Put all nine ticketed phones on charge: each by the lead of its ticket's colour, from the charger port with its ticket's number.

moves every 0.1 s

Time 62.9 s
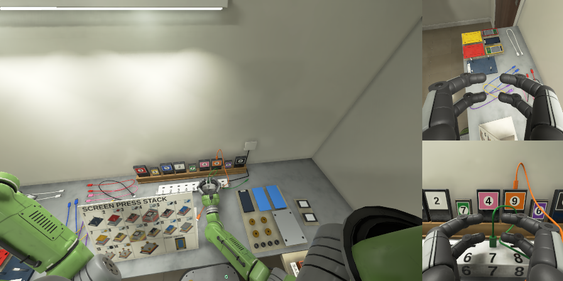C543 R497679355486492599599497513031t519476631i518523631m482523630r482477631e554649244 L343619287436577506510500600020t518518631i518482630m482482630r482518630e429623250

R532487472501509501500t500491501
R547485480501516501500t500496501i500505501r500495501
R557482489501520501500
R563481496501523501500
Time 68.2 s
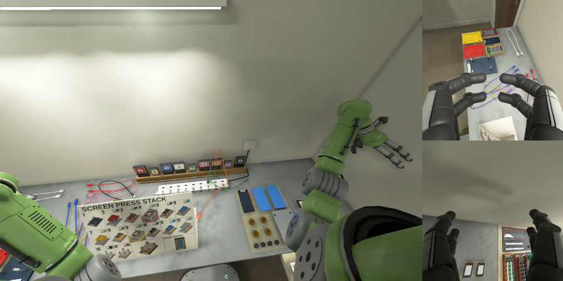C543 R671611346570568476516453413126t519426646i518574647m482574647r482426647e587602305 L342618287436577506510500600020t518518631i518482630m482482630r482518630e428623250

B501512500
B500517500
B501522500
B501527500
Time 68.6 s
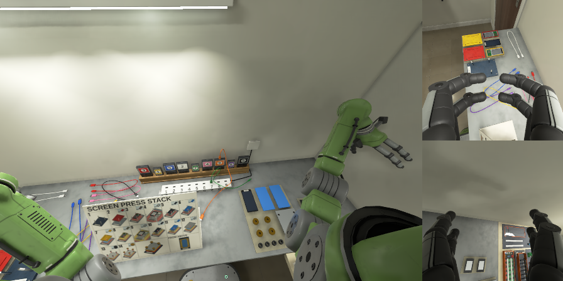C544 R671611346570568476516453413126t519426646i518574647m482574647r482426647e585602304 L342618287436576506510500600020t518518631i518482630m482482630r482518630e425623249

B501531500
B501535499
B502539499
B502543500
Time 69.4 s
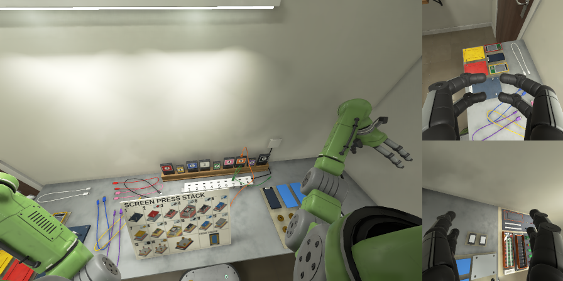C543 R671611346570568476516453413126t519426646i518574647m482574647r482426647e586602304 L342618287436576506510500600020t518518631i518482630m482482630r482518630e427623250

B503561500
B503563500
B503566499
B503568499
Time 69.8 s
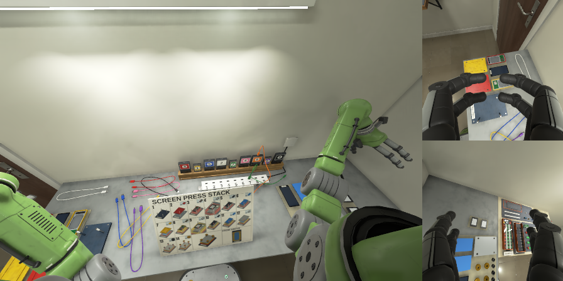C543 R671611346570568476516453413126t519426646i518574647m482574647r482426647e587602305 L342618287436576506510500600020t518518631i518482630m482482630r482518630e428623250

B503571499
B503572500
B503573500
B503574500
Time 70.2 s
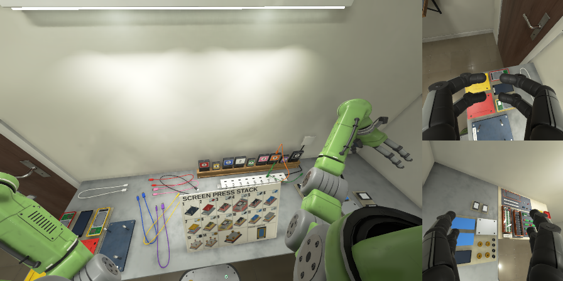C543 R671610346570568476516453413126t519426646i518574647m482574647r482426647e587602305 L342618287436577506510500600020t518518631i518482630m482482630r482518630e428623250

B503576499
B503576499
B503576499
B503576500
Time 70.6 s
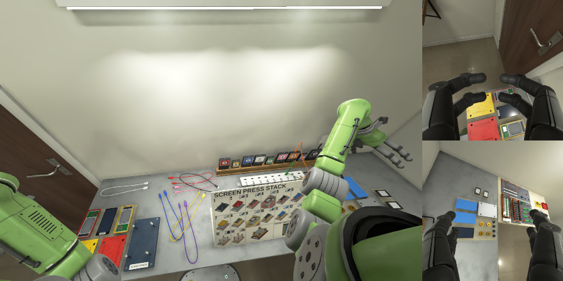C543 R671611346570568476516453413126t519426646i518574647m482574647r482426647e587602305 L342618287436577506510500600020t518518631i518482630m482482630r482518630e428623250

B503576500
B503575499
B503574499
B503573499
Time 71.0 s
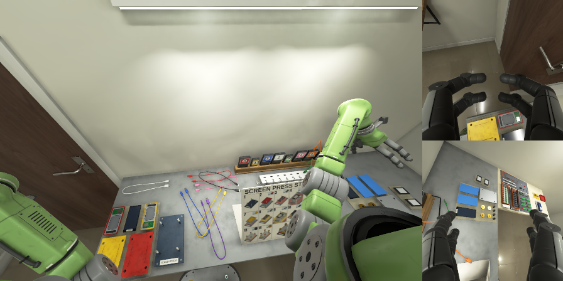C543 R671610346570567476516453413126t519426646i518574647m482574647r482426647e588602305 L343618287436577506510500600020t518518631i518482630m482482630r482518630e428623250

B503571500
B503569500
B503567500
B503565499
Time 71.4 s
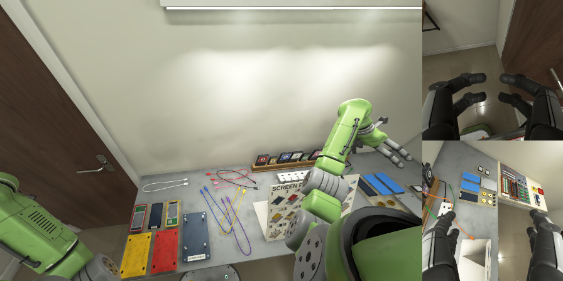C543 R671610346570567476516453413126t519426646i518574647m482574647r482426647e588602305 L343618287436577506510500600020t518518631i518482630m482482630r482518630e428623250

B503562499
B503559499
B502556500
B502552500
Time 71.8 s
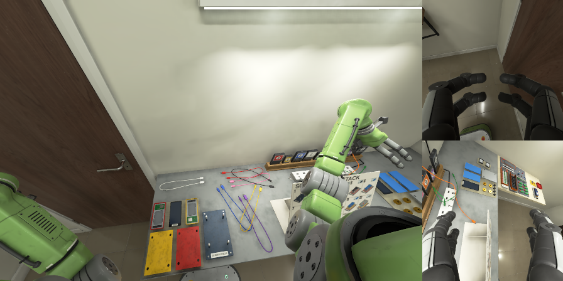C543 R671610346570567476516453413126t519426646i518574647m482574647r482426647e588602305 L343618287436577506510500600020t518518631i518482630m482482630r482518630e429623250

B502548500
B502545500
B502541500
B502537499
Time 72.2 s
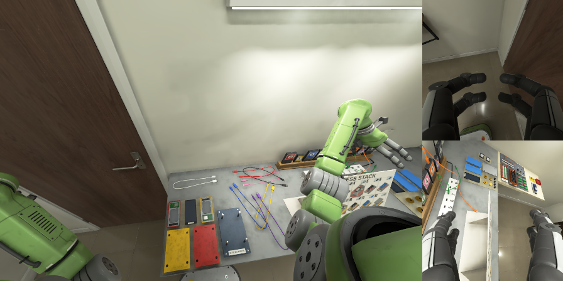C543 R671610346570567476516453413126t519426646i518574647m482574647r482426647e588602305 L343618287436577506510500600020t518518631i518482630m482482630r482518630e429623250

B501533499
B501528500
B501523500
B501519500
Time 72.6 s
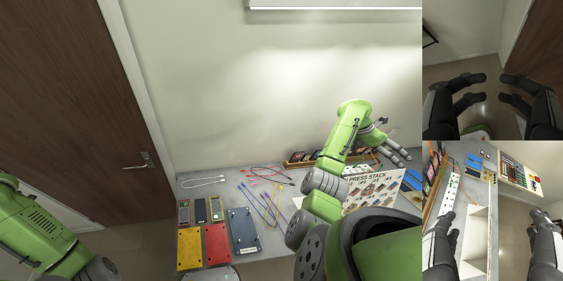C543 R672610346570567476516453413126t519426646i518574647m482574647r482426647e588602305 L343619287436577506510500600020t518518631i518482630m482482630r482518630e429623250

B500515500
B500510500
hold
hold
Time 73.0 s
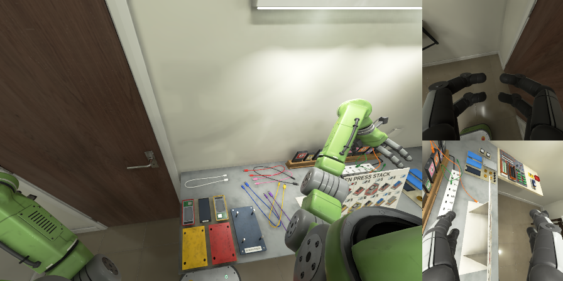C543 R672610346570567476516453413126t519426646i518574647m482574647r482426647e588602305 L343619287436577506510500600020t518518631i518482630m482482630r482518630e429623250

hold
hold
hold
hold
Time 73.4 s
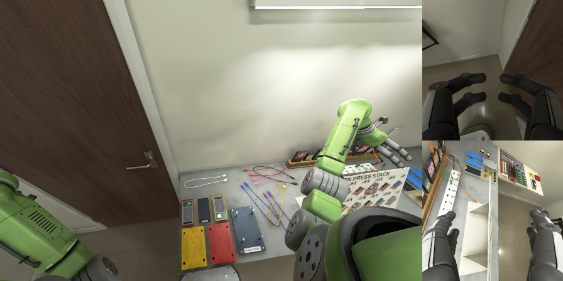C543 R671611346570568476516453413126t519426646i518574647m482574647r482426647e587602305 L342618287436576506510500600020t518518631i518482630m482482630r482518630e427623250

hold
R502504495t500505500i500496500m500496500r500504500
R506512492t500511500i500490500m500490500r500510500
R510519488500501500500t500513500i500488500m500488500r500512500
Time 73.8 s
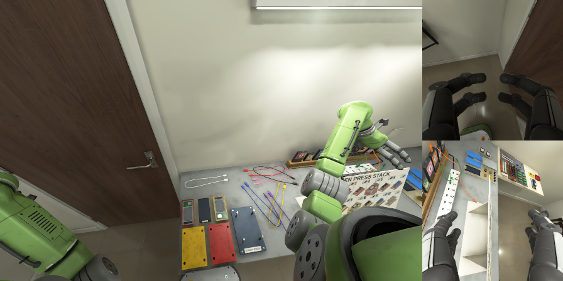C543 R673613345570568476516453413121t519432647i518569647m482569647r482431647e588603304 L343618287436577506510500600020t518518631i518482630m482482630r482518630e428623250

R512521487500502500500t500510500i500489500m500489500r500511500
R511518488t500506500i500489500m500489500r500511500
R507513491500501500500t500504500i500489500m500489500r500511500
R502505495t500504500i500489500m500489500r500511500
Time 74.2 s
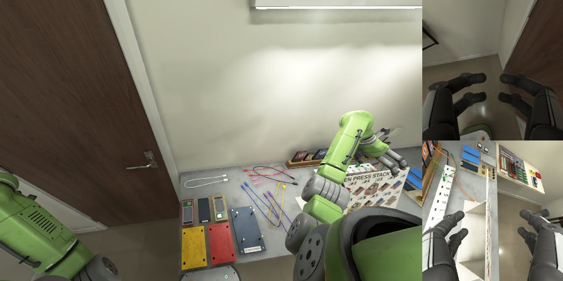C543 R677621341569568474514453413096t519443647i518555647m482555647r482445647e589607301 L342618287436576506510500600020t518518631i518482630m482482630r482518630e428623250

Rt500506500i500489500m500489500r500511500
Rt500507500i500489500m500489500r500511500
Rt500508500i500489500m500489500r500511500
Rt500509500i500488500m500488500r500512500
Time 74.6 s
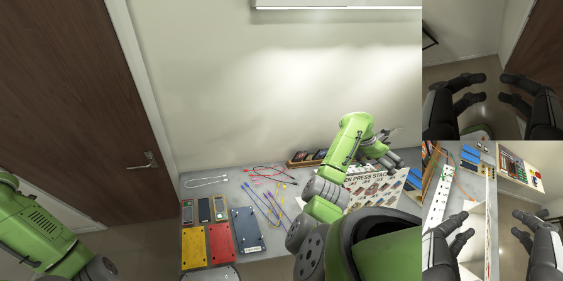C543 R677621341569568474514453413074t519451647i518541647m482541647r482458647e589607301 L343618287436577506510500600020t518518631i518482630m482482630r482518630e428623250

Rt500509500i500495500m500495500r500505500
Rt500509500i500495500m500495500r500505500
Rt500510500
Rt500508499i500485497m500485497r500515497
